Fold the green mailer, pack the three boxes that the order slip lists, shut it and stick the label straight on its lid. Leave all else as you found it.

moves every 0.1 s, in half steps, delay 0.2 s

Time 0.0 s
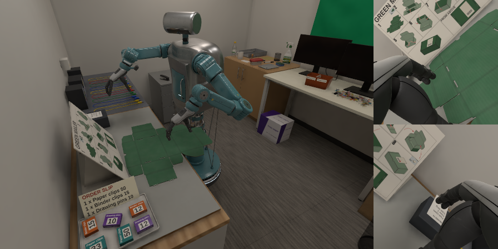C532 R398616522500600500411500455096t515488623i521606624m504606625e400582603 L488639446500600500589500545096t515512623i521394624m504394625e569625479

hold
R504508495497498499500t500505501i500495501m500495500 L510508501498502505500t500496501i500505501m500505500
R511520487495494498500 L524518505498506513500
R516528484493490499500t500504501i500495501m500495500 L534526508495508516500t500496501i500505501m500505500
R518528483491490500500t500506500i500495500m500495500 L536528507494508517500t500494500i500505500m500505500
R518530483490492499500t500506500i500495500m500495500 L536530507495508519500t500494500i500505500m500505500
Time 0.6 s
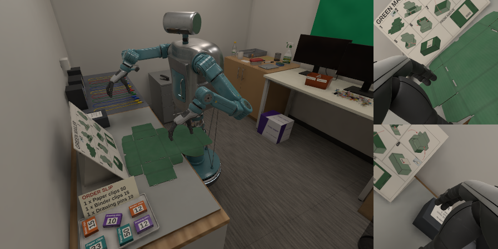C532 R400619520501600497413499451093t515493624i521600625m504601625e400585603 L492643447493600499590507542094t515508624i521400625m504399625e572630489

R517530481492490498500t500505500i500496500m500495500 L534530508496506518500t500495500i500504500m500505500
R517530481493490499500t500505500i500496500m500495500 L534532508496506518500t500495500i500504500m500505500
R517530481493490499500t500505500i500496500m500495500 L534530508496508518500t500494500i500505500m500505500
R517530481490490499500t500505500i500496500m500495500 L534530508495508516500m500505500
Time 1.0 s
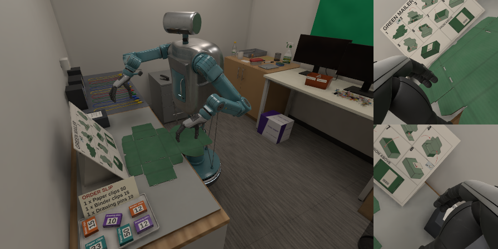C532 R404626516502600491416496445080t515499624i521594626m504595625e400590603 L499649449479598496590521537081t515501624i521406626m504405625e576635506

R515530482490490499500t500505500i500496500m500495500 L536530507494508517500t500495500i500504500m500505500
R516530484492492498500t500505500i500496500m500495500 L536530507495508519500t500495500i500505500m500505500
R518530483492492498500t500505500i500496500m500495500 L537528509496508518500t500495500m500505500
R517528481490490499500t500505500i500496500m500495500 L537526509495508516500t500495500i500505500m500505500
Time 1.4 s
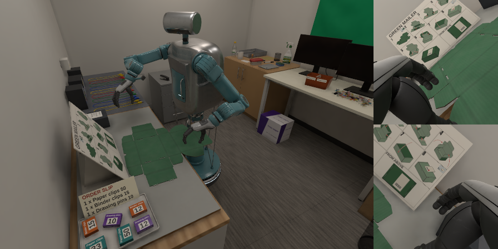C532 R407632512504599485420494440068t515506624i521589625m504589625e401596604 L507655450465594494589535531068t515495624i521412625m504411625e576636519

R515530482491490500500t500505500i500495500m500495500e504518503 L539526508494508517500t500495500i500505500m500505500
R515530482491490500500t500504500i500495500m500495500e504516500 L538526506495508519500t500495500i500505500m500505500
R517530481492490498500t500504500i500495500m500495500 L538526506495508519500t500496500i500505500m500505500
R517530481492492498500t500504500i500495500m500495500 L539526508495508516500t500496500i500505500m500505500
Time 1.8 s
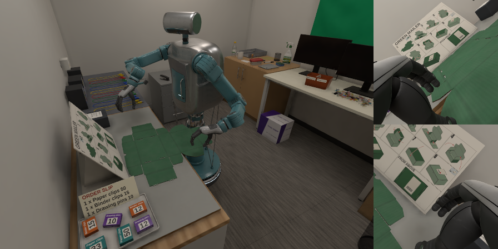C532 R411638508505598479425490435056t515511624i521583625m504583625e402600604 L514660452452588493584548524056t515489624i521418625m504418625e574638526

R515530482490492499500t500504500i500495500m500495500 L539526508495508516500t500496500i500505500m500505500
R518530483490490499500t500504500i500495500m500495500 L538526506496508518500t500496500i500505500m500505500
R518530483492490498500t500504500i500495500m500495500 L535528505496508518500t500496500i500505500m500505500
R515530482493490499500t500504500i500495500m500495500 L535530505495508516500t500496500i500505500m500505500
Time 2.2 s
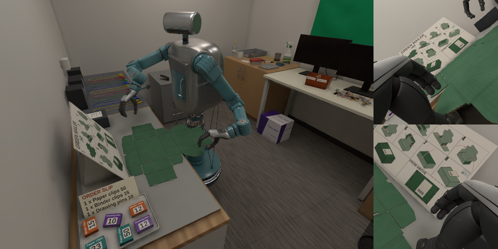C532 R415645504508596473429486431046t515516624i521577626m504576625e404606604 L522666453440580493578560517045t515484624i521424626m504424625e572639527

R515530482493490499500t500504500i500495500m500495500 L535532505495508516500t500496500i500505500m500505500
R517528481490490499500t500504500i500495500m500495500 L532534505495508516500t500496500i500505500m500505500
R517530481490492499500t500504500i500494500m500495500 L530536504495508516500t500496500i500505500m500505500
R517530481492492498500t500504500i500494500m500495500 L527538503495508516500t500496500i500506500m500505500
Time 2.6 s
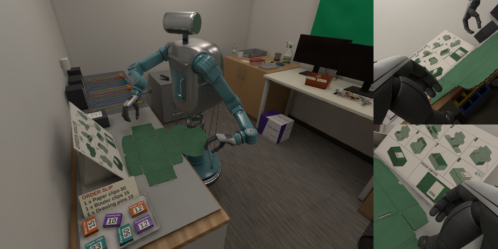C532 R418651500511594468434483426035t515521624i521571626m504570625e406611603 L529672455430571494570570511034t515479624i521430626m504430625e570641524

R515530482492490498500t500504500i500494500m500495500e510516497 L523540503496508518500t500496500i500506500m500505500
R515530482491490500500t500504500i500494500m500495500e510516497 L520542503496508518500t500496500i500506500m500505500
R515530482491490500500t500505500i500494500m500495500e513520495 L517542502495508516500t500495500i500506500m500505500
R513522486493494499500t500505500i500494500m500495500e511516496 L513532502497506511500t500495500i500506500m500505500
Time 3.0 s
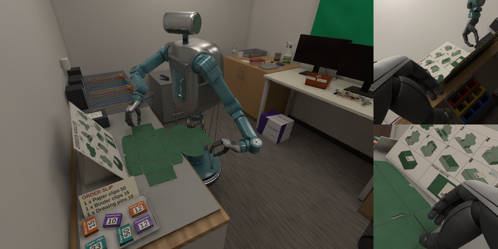C532 R422657495514592463439479423023t515525624i521563626m504564625e409615603 L534680455420560496560580504023t516475624i521438626m505436625e568642515

Rt500505500i500494500m500495500e506508499 L505514502498502505500t499495500i500506500m500505500
R500502500t500505500i500494500m500495500 Lt499495500i500506500m500505500
Rt500505500i500494500m500495500 Lt500495500i500506500m500505500
Rt500505500i500494500m500495500 Lt500495500i500505500m500505500
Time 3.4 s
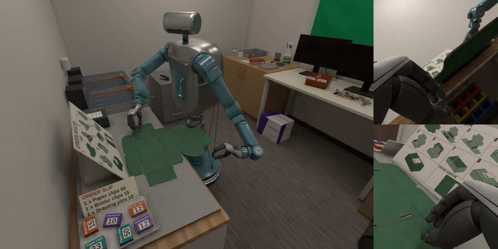C532 R424660494515591461442476422010t516531624i521556626m504557626e410617602 L535684456417555497555583501010t515469624i521445626m505443625e566642509

Rt499505500m500495500 Lt500495500m500505500
R500504500t499505500 L493510504t500495500
R503520501t500505500 L477538515t500495500
R503534501t500506500 L458558528t500494500
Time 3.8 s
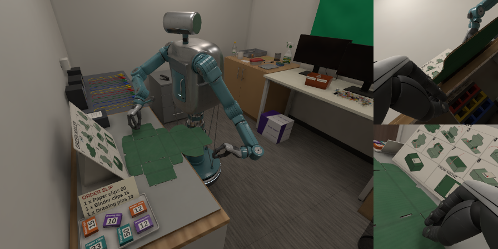C532 R423660494515591461441476423000t515537625i521549625m504552626e411617602 L535684456417556497556583502000t515463625i521450625m505449626e566642509

R501534502t500503499i500499500m500499500 L443550541t500497499i500501499m500501499
R501526502t501505498m500498499 L434532551t501491497i500505498m500503499e483518560
R501520502 L428514559t501496498i500502499m500501499e501506575
R500518500t501505499i500497499 L424506565m500501500e501502580
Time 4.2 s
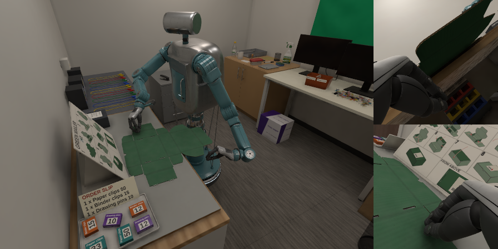C532 R424667494515591461442476422000t515540625i521550626m504550625e413621603 L523694464417556497556583502000t515461625i521452625m505450625e561647515

R501518502502500499500 L421502567t501496499
Rt501505498 L420502566
Rt502517493i499488494m500495498 L422502565e493494561
Rt504528486i498480490m500491496 L423502564i500499500e515484547
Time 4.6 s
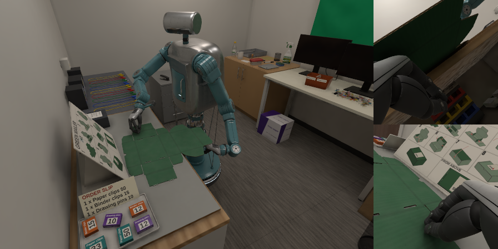C532 R424667493515590460442475422000t515541624i521551626m504550624e413621602 L507695478417556497556583502000t514461625i521452625m505451625e558647532

Rt504531484i497479489m500490496 L424500565t501496499e521482537
L429494558e517482527
Rt506526486 L447480537e522482515
L466464517e528482505
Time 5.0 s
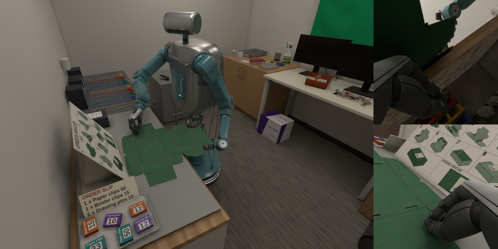C532 R424667493515590460442475422000t513546622i521549625m502548623e413621602 L491695492417556497556583502000t514461625i521452625m505451625e561644540

L479452503501502502500i501499500e536478496
Rm503492496 L486442499500500504500t500496498e535478497
Rt505517491i499485493m502495498 L489436497498500505500t500497498i501498500
Rt503510495i500491496m501497500 L488434495499500507500i500498500
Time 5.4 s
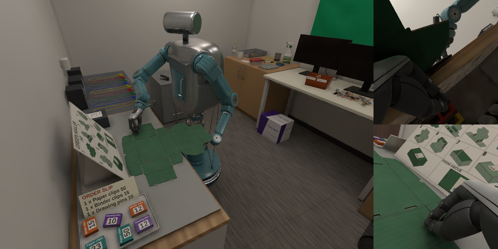C532 R424667493515590460442475422000t513547622i521549625m503548623e413621602 L485685494416555497555584502000t514461625i521452625m505451625e568639541

Rt502502498i502495498m499500501 L486434492499500507500t501496499
Rt501497500i503499500m499502502 L477436488499500507500
R500518504t500497500 L467442486499500507500
Ri499500500 L461446483501500506500e500506484
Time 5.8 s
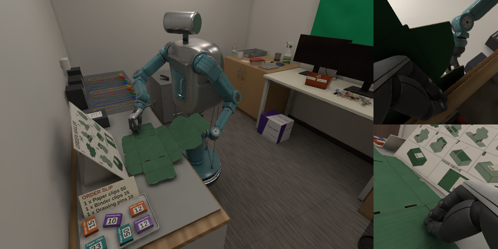C532 R424667493515590460442475422000t514544622i523550625m503549623e413621602 L482671492414551497551586501000t514462624i521452625m505451625e571637542

L456446483e497508483
L455446482500500500500e495508480
Rm500501502 L453450481500500496500
Rt501508498i499494498m500498501 L447456479501500493500
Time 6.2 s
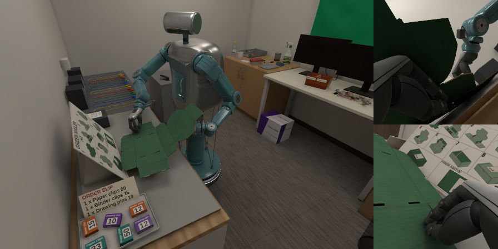C532 R424666493515590460442475422000t514542622i522551626m503550623e413621602 L473660489413548497548588502000t514462624i521452625m505452625e570638539

Rt503520491i498486493m501494498 L442464475500500491500
Rt505528485i497480489m501491496 L437474474500500488500
Rt505526486i496483490 L434486473502500478500e512496379
Rt504520489i496488493 L435496475500500472500e519472338
